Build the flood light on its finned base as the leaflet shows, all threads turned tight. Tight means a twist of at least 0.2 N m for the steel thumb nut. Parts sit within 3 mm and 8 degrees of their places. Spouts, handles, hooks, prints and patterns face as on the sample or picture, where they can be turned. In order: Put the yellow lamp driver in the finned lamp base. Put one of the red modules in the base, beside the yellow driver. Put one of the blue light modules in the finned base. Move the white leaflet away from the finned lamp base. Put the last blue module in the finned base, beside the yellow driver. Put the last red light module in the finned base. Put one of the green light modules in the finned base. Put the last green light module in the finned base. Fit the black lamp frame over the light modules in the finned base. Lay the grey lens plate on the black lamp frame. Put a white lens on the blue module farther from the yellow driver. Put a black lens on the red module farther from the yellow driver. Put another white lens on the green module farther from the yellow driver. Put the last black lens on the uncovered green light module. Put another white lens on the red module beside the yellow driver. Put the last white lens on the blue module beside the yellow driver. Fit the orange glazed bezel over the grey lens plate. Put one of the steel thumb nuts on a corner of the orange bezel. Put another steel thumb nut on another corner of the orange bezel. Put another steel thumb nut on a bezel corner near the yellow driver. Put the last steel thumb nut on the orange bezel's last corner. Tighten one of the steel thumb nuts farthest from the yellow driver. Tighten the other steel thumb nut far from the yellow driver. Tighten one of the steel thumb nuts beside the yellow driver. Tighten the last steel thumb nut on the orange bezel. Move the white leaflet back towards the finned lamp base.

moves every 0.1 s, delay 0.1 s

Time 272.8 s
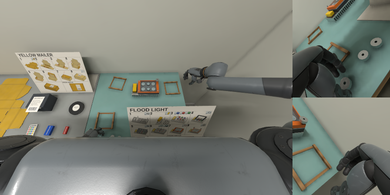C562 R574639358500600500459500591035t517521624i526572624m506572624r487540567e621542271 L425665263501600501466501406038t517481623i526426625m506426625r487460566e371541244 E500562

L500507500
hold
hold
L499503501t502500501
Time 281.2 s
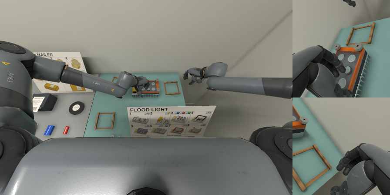C562 R574639358500600501459500591035t517521624i526572624m506572624r487540567e621542271 L491644341501600500434500425038t517481624i526426625m506426624r487459566e401547301 E500562

L444509476499496501500
L451508465500496500500
L459508456500496500500
L469507448500496500500
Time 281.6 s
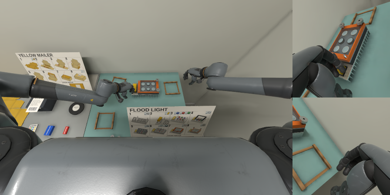C562 R574639358500600500459500591035t517521624i526572624m506572624r487540567e620542271 L466648331500600500438500421038t517480624i526426625m506426624r487460566e384546283 E500562

L478507443500496500500e481499460
L483507440500497500500
L485507440499497500500
L485507440499496500500
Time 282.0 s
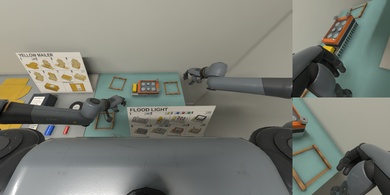C562 R574639358500600501459500591035t517521624i526572624m506572624r487540567e620542271 L455651306501600500443500418038t517480624i526426625m506426624r487460566e374546264 E500562

L485506440500496500500
L485506440500497500500
L486506442500497500500e497491479
L489505454
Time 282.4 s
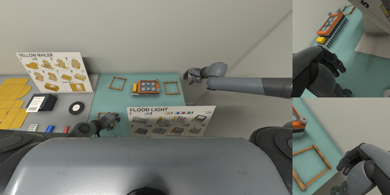C562 R574639358500600501459500591035t517521624i526572624m506572624r487540567e620542271 L449653280500600500448500415038t517480624i526426625m506426624r487460566e371544249 E500562

L493504469499499500500
L496502485499499500500
hold
L500500500
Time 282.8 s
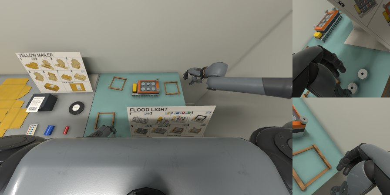C562 R574639358500600501459500591035t517521624i526572624m506572624r487540567e620542271 L445654265501600500450500413038t517480624i526426625m506426624r487460566e371542245 E500562

hold
hold
hold
L499511500
L499522501
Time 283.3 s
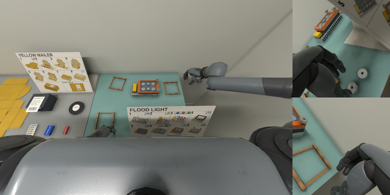C562 R574639358500600501459500591035t517521624i526572624m506572624r487540567e620542271 L445655265500600500450500413038t517480624i526426625m506426624r487460566e371542245 E500562

L499525501
L499523501501500501500
L500519501
L500514500
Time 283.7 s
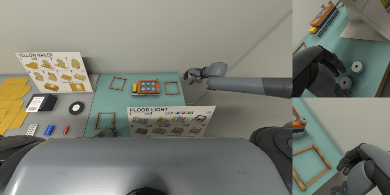C562 R574639358500600501459500591035t517521624i526572624m506572624r487540567e621542271 L445665265500600500450500413038t517480624i526426625m506426624r487460566e371551249 E500562

L500507499
hold
hold
hold
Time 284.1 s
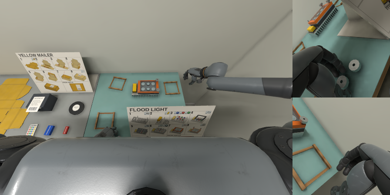C562 R573639358500600501459500591035t517521624i526572624m506572624r487540567e620542271 L445667265499600500450500413038t516480624i526426625m506426624r487460566e371554250 E500562

L499502500500500499500t501495500i499505500m500504500
L498500499
Lt501495500i499506500m500504500
L500500500t501495500i499506500m500504501
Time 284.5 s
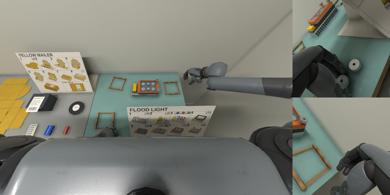C562 R574639358500600501459500591035t517521624i526572624m506572624r487540567e620542271 L444667265500600499450500413031t516478624i526430625m506429624r487460566e371554249 E500562

Lt500495500i499506500m500504501
Lt500495500i499506500m500505500
Lt500494500i499506500m500506500
Lt500494500i499506500m500506500
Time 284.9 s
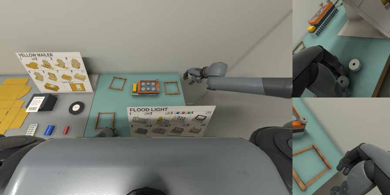C562 R574639358500600501459500591035t517521624i526572624m506572624r487540567e620542271 L445667265500600500450500413023t516475624i525437625m506434625r487460566e371554249 E500562

Lt501493500i500503500m500505500
Lt501494499i500503499m500502499
Lt502488497i500505498m500504498r500500498
Lt502482495i499508497m500506497r500500497
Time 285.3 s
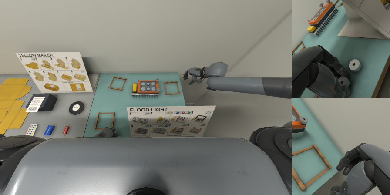C562 R574639358500600501459500591035t517521624i526572624m506572624r487540567e620542271 L445667265500600500450500413020t516475625i525439625m506437625r487460566e371554249 E500562

Lt502480494i499509497m500507497
Lt502480494i499510497m500508496r500500497
L500499501r500500497
L500491501m500509497
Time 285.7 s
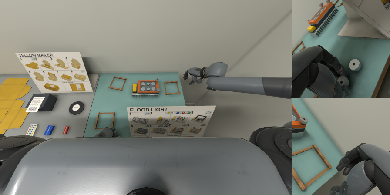C562 R574639358500600501459500591035t517521624i526572624m506572624r487540567e620542271 L445667265500600500450500413017t516472624i525440625m506438625r487460563e371554249 E500562

L501483503t502482495m500509497r500500497
L506478521
L512477542e501488510
L515482555r500499498e503496519
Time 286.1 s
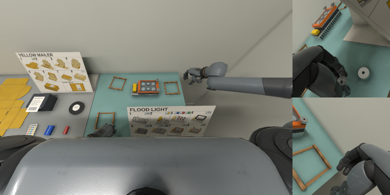C562 R574639358500600501459500591035t517521624i526572624m506572624r487540567e620542271 L446659272500600500450500413017t516472624i525439625m506437625r487460559e371549249 E500562

L516489560e504503525
L517492560e506506530
L516493559t501482495r500499499e508506532
L516493559e511504535
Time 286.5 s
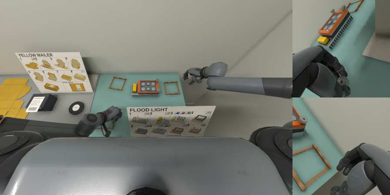C562 R574639358500600501459500591035t517521624i526572624m506572624r487540567e620542271 L453655297500600500450500414017t516472624i525439625m506437625r487459558e373549259 E500562

L517492559
L517492560500500500500
L518492559
L520491558e523498538
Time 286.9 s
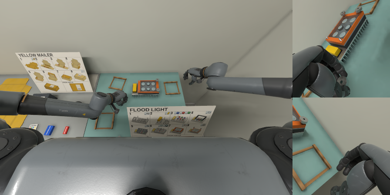C562 R574639358500600501459500591035t517521624i526572624m506572624r487540567e620542271 L461652324500600499449500414017t516472624i525440625m506437625r487458557e379551275 E500562

L523490557e526493539
L527488555e530493538
L530487552e533492536
L534485550e538492535
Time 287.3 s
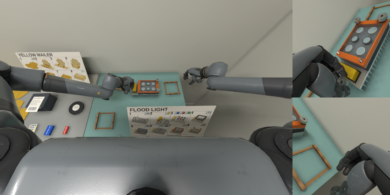C562 R574639358500600501459500591035t517521624i526572624m506572624r487540567e620541271 L472647349500600499449500414017t516472624i525440625m506437625r487458557e390548291 E500562

L535486546e538492530
L529487536e533493524
L519492524
L509495512
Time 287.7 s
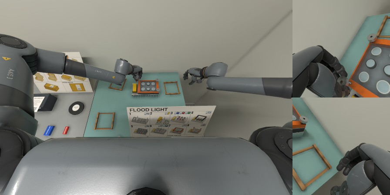C562 R574639358500600500459500591035t517521624i526572624m506572624r487540567e620541271 L485642366500600499449500414017t516472624i525440625m506437625r487458557e406544305 E500562

hold
hold
hold
hold
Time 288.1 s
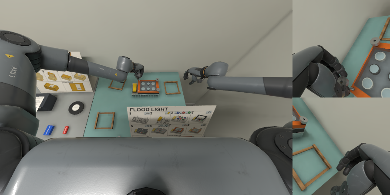C562 R574638358500600501459500591035t517521624i526572624m506572624r487540567e621541271 L487641369500600500450500414017t516472624i525440625m506437625r487458557e410543307 E500562

hold
hold
L499501500t503482495m500510496r500499499
hold
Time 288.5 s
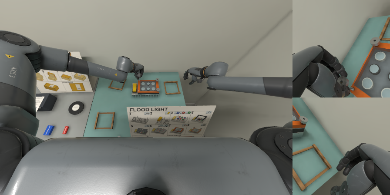C562 R574638358500600501459500591035t517521624i526572624m506572624r487540567e620541271 L486641368500600500450500414017t516472624i525440625m506437625r487458557e409543306 E500562

L500500500
hold
hold
L500506498
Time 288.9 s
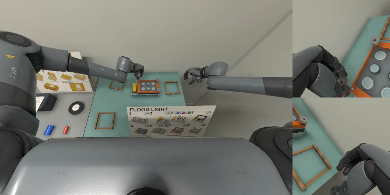C562 R574638358500600501459500591035t517521624i526572624m506572624r487540567e620541271 L486641369500600500450500414017t516472624i525440625m506438625r486457556e409544307 E500562

L499511497499500500500
L499512497
L500510498
hold
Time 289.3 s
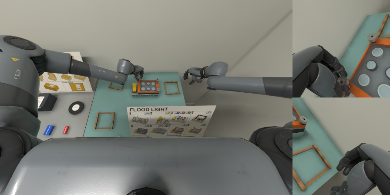C562 R574638358500600501459500591035t517521624i526572624m506572624r487540567e620541271 L486646367500600499450499414017t516472624i525440625m506438625r486457556e409546307 E500562

L500501500
hold
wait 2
L500501500
L499502499
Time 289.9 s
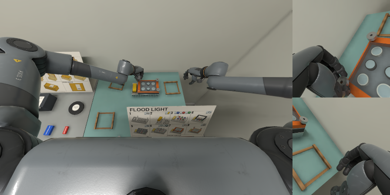C562 R574638358500600501459500591035t517521624i526572624m506572624r487540567e620541271 L486646368500600499450499414017t516472624i525440625m506438625r486457556e410548307 E500562

L499502499501500501500
L500503500
L501504500500500500500
L500504500
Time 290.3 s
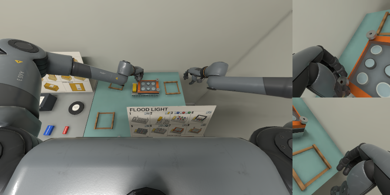C562 R574638358500600501459500591035t517521624i526572624m506572624r487540567e620541271 L486648367499600500450500414017t516472624i525440625m506438625r486457556e410549306 E500562

L500504500
L500504500
hold
hold
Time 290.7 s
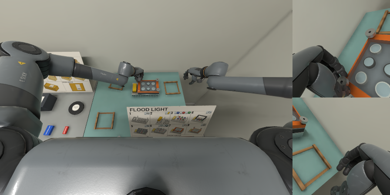C562 R574638358500600501459500591035t517521624i526572624m506572624r487540567e620541271 L486649368500600500450500414017t516473624i525440625m506438625r486457556e410550306 E500562

hold
Lt501491498i500505498m500505498
L500500500t500499500i500499500m500501500
Lt500501500m500499500
Lt500501500i500498500m500498500
Lt500501500i500498500m500497500
Lt500502500i500498500
Li500498500m500498500
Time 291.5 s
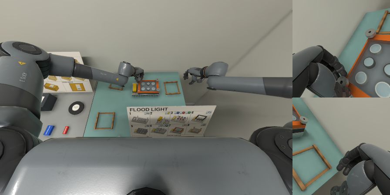C562 R574638358500600501459500591035t517521624i526572624m506572624r487540567e620541271 L486649368500600499450499414023t516475624i525437625m506435625r486457556e410550307 E500562

Lt500506500i501490500m500493500r500501504
Lt501506499i501489499m500491499r500503506
Lt501504499r500503507
Li500496500m500497500r500501506
Lr500500504
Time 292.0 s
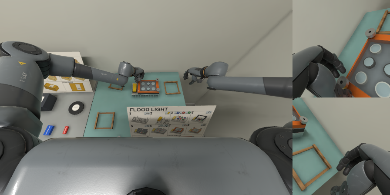C562 R574638358500600501459500591035t517521624i526572624m506572624r487540567e620541271 L486649368500600499450499414038t517481624i526427624m506427624r487460562e410550306 E500562

L499498500r500500503
L499491499
L498484496
L487483480500503500500e481483490
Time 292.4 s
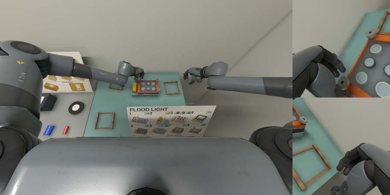C562 R574638358500600501459500591035t517521624i526572624m506572624r487540567e620541271 L486648367500600499450499414039t517481623i526426625m506426625r487460566e409549306 E500562

L475487462500506500500e466482478
L467496452500507500500
L464504448500508500500
L464507448499508500500
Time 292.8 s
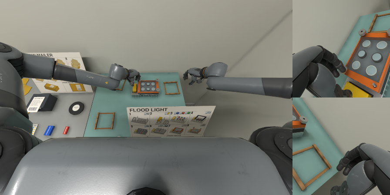C562 R573639358500600500459500591035t517521624i526572624m506572624r487540567e620542271 L477643354500600500444500417039t517481623i526426625m506426625r487460566e397544298 E500562

L466508448499508500500
L468508446499508500500
L470508445499507500500e473496456
L475508443500507500500e479496458
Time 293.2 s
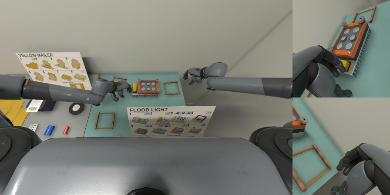C562 R574639358500600500459500591035t517521624i526572624m506572624r487540567e620542271 L462646331500600500434500424039t517481623i526426625m506426625r487460566e381544280 E500562

L481509441500508500500
L489509440499508500500
L495509439499508500500
L500508439499508500500
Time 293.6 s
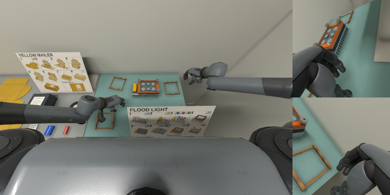C562 R574639358500600501459500591035t517521624i526572624m506572624r487540567e621542271 L454649305500600500426500432039t517481623i526426625m506426625r487460566e374543262 E500562

L504509439499508500500
L505509439500508500500
L505508441500507500500e498503486
L504506453499506500500e499503491
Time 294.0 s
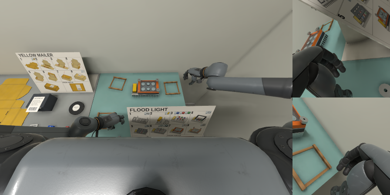C562 R574639358500600501459500591035t517521624i526572624m506572624r487540567e620542271 L455653278500600501419500442039t517481623i526426625m506426625r487460566e371544250 E500562

L504504469499504499500e499503494
L502503484
L500501495500501500500
hold
